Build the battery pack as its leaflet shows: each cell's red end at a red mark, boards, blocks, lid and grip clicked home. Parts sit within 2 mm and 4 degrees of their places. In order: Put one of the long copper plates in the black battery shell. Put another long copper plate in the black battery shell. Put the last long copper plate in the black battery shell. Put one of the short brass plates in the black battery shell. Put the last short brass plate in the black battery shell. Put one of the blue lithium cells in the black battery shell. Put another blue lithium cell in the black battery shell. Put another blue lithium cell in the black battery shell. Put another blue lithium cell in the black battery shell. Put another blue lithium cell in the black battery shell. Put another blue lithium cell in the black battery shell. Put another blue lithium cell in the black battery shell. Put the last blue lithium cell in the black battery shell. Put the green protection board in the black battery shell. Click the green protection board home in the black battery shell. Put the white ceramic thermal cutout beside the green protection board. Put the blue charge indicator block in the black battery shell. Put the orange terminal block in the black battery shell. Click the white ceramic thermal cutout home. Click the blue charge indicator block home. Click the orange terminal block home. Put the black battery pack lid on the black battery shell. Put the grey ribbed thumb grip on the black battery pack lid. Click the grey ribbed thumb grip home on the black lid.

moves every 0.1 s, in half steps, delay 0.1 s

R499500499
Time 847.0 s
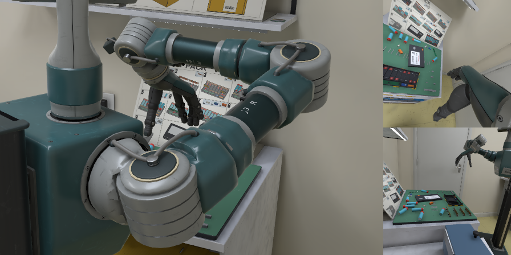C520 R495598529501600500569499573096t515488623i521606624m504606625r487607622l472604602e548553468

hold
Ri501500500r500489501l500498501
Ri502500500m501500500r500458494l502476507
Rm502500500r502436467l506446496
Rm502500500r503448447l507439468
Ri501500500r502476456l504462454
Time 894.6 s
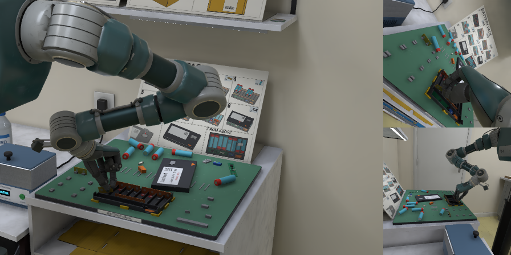C520 R456655565532595498527493596000t515542624i524554625m506553626r490542556l478542551e512584544

R504510496508504526500e542494438
R505508497510504525500e536496436
R504506498510504522500
R501506499507502519500
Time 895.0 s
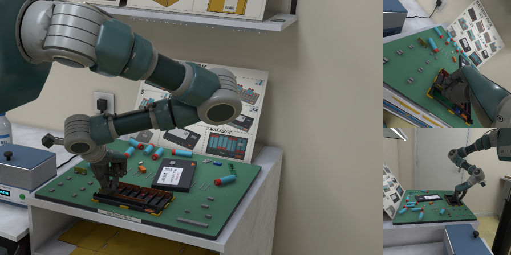C520 R457657565513599503531493595000t515542624i524553625m506553626r490542556l478542551e520583533

R500506497504502514500
R500502497
hold
R499498499501500501500
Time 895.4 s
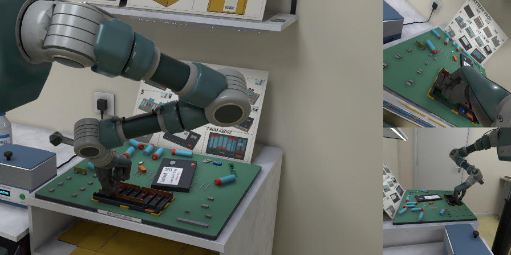C520 R457658565503600506533493594000t515542624i524553625m506553626r490542556l478542551e523581527

hold
Rt501517493i497490496r500501499l501500500
R497500500t500513495i498493497m500494497
Rt500504499i499497499m500498499r499500500l501500500
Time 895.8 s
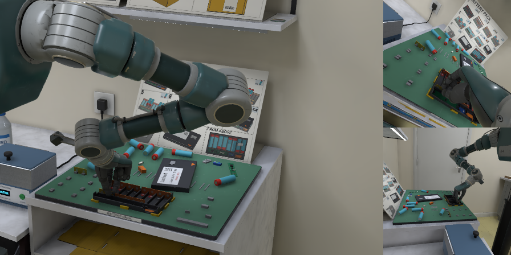C520 R457657564502600507533493594000t515542624i524553625m506553626r490542556l478542551e524581526

Rt500499500i500501500m500501500r500499501l499500500
Rt500499500i500502500m500501500
Rt500499500i500502500m500502500
Rt500498500i500502500m500503500
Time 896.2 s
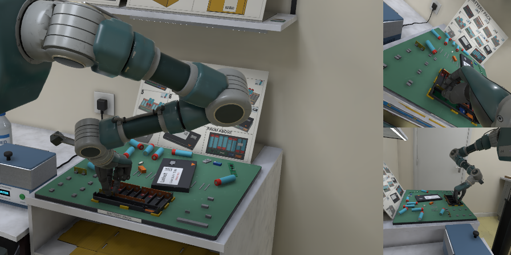C520 R457658565502600507533493594000t515540625i524555626m506555626r490542556l477542551e524581526

Rt500494500i500505500m500506500r500500501l501500501
Rt500491500i500507500m500508500r500499504l501499503
Rm500506500l501498505
Rm500503500r500499507l501499503
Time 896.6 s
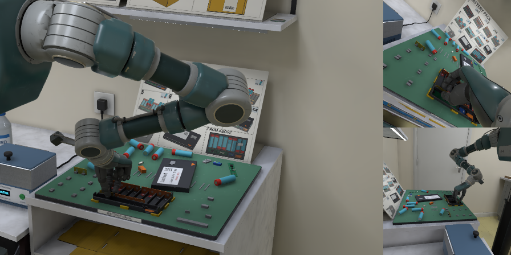C520 R457658565502600507533493594010t515535625i524560625m506560626r490541558l478542552e524581526

Rl501498504
Rr500500504l501499504
Rr500500502l501499503
Rl500500502
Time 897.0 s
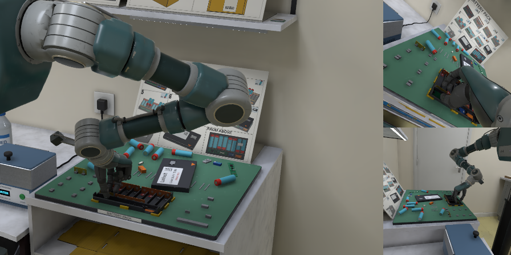C520 R457658565502600507533493594017t515531625i524563626m506563626r490540565l479539557e524581526

R497496500
R497490500
R499486499
R497482497
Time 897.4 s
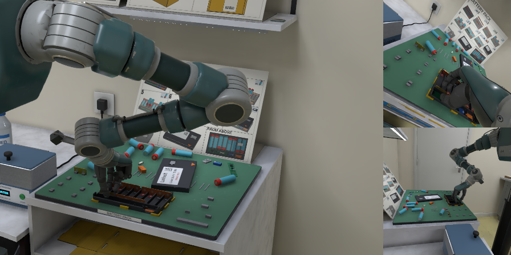C520 R457657565502600507533493594017t515531625i524563626m506563626r490540566l478539559e524581526

R496478502
R488476513499500499500
R476476530e488494537
R459484557497502500500e471502562
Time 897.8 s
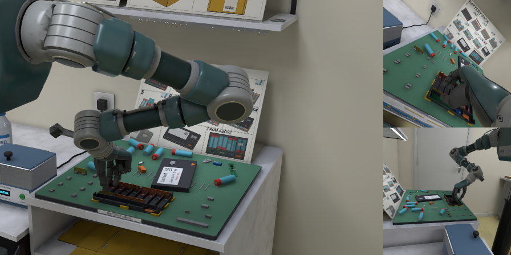C520 R457652566503600507533493594017t515531625i524563626m506563626r490540566l478539559e524579527

R445494579496502502500e456508576
R436498593495502503500e446508581
R434498594495502503500e442506577
R439498585496502502500e444506565
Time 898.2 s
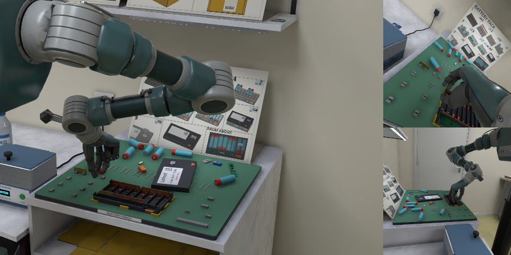C520 R446650582501600504535496594017t515531625i524563626m506563626r490540566l478539559e515581543

R449500572497502500500e450506552
R460504553497500500500e461506535
R472510537499500501500e473506521
R484516521e484508509
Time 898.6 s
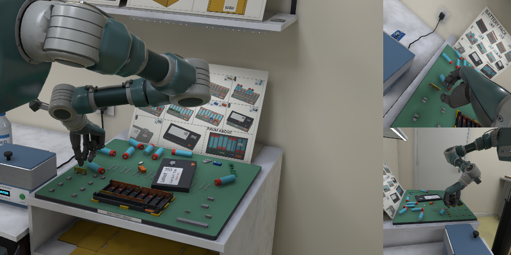C520 R435651598501600500536500593017t515531625i524563626m506563626r490540566l478539559e503582555

R492518506e492508503
R496514502
R497508500
hold
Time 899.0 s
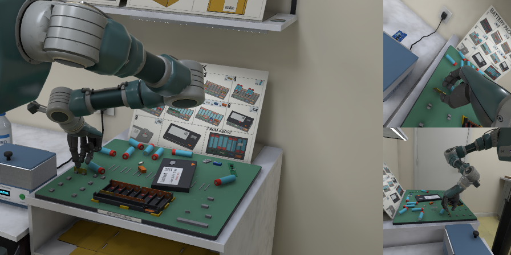C520 R433654601500600500536500593017t515531625i524563626m506563626r490540566l478539559e501584557

hold
hold
R497510497500502500500t500503499i500498499m500498499
R498520496t501509498i499496499m500496499r500500499l500500499
